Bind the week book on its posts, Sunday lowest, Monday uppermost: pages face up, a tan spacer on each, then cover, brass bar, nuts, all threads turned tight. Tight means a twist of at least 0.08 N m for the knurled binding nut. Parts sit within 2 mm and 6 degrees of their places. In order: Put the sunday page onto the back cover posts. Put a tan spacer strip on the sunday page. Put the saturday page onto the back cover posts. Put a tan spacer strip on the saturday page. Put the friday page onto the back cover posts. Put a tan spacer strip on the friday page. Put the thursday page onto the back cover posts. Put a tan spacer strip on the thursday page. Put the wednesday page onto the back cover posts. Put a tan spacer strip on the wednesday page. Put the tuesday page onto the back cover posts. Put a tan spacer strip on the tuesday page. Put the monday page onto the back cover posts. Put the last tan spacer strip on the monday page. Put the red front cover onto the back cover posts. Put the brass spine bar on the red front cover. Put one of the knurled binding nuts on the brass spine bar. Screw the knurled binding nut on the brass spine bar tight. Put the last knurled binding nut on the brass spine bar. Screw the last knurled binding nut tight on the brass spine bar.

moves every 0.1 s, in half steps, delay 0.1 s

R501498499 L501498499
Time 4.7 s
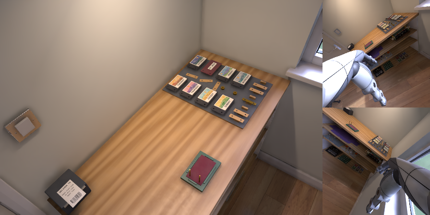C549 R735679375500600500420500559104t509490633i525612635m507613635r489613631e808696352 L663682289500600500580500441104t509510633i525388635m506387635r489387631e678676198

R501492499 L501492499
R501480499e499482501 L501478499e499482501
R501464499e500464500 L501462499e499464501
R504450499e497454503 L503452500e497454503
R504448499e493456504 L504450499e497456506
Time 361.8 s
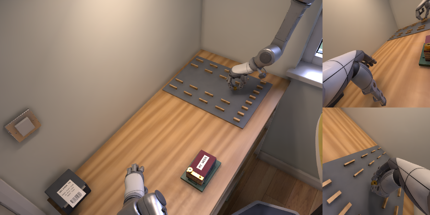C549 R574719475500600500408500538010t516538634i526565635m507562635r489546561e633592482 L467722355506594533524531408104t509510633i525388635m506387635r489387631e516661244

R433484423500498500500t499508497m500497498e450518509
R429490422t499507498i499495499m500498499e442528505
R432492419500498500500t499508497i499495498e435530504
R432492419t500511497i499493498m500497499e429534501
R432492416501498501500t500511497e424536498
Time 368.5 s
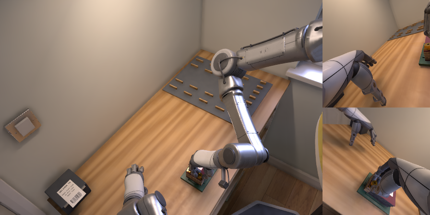C549 R520718360500600499425500566010t516538634i526565635m507563635r489546561e555655428 L466722354506594533524531408104t509510633i525388635m506387635r489387631e516661244

Rt496512496i498492497
Rt496510496i498493497
Rt496510497i499494498m500498500
R503500500501496501500t498505498i500497499m500499499
R503500500501492501500t500501500i500500501m500501500
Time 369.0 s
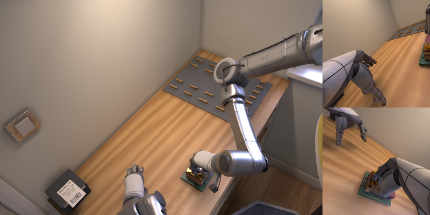C549 R520718360500600500431500573010t516537634i526565635m507562635r489546561e555655427 L466722354506594533524531408104t509510633i525388635m506387635r489387631e516661244

R503496500500482500500t500499500
R501490501499470499500i500501500m500501500
R500490503499450501500t500499500m500501500e479446542
R501494501499422501500t500499500i500501499m500501500e474420557
R501496501500402500500t500497500i500503500m500504500
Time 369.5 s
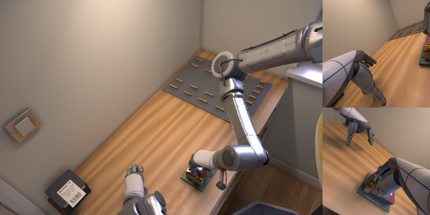C549 R520717360499600500412499547014t516535634i526566635m507564635r489546561e551644435 L466722354506594533524531408104t509510633i525388635m506387635r489387631e516661244

R503496503499396499500e484400567
R503498503499396499500m500503500r500500501e486398558
R503498503499396499500m500503500r500498505e487400548
R503496503499396499500t500499500r500499506
R501496501499396499500i500501500r500499506e485418519
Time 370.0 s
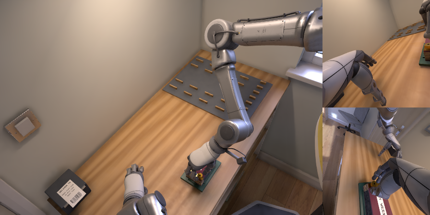C549 R520717361499600501411500455021t516532634i526569635m507569635r489545564e546619448 L466722354506594533524531408104t509510633i525388635m506387635r489387631e516661244

R501498501497396497500r500499506
R500498503497396497500
R500498503499396499500
R499498501500396497500
R500498500500396497500
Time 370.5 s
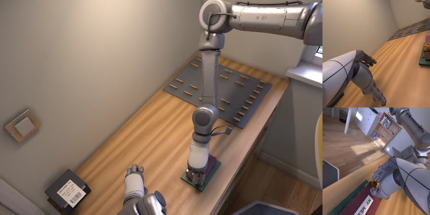C549 R520717361499600500488500401022t515531634i526570635m507570635r489544571e539606443 L466722354506594533524531408104t509510633i525388635m506387635r489387631e516661244

R499496499500398497500e457500434
R499498499501398499500
R499498499501396499500
R500498497501396499500
R500498497501396499500
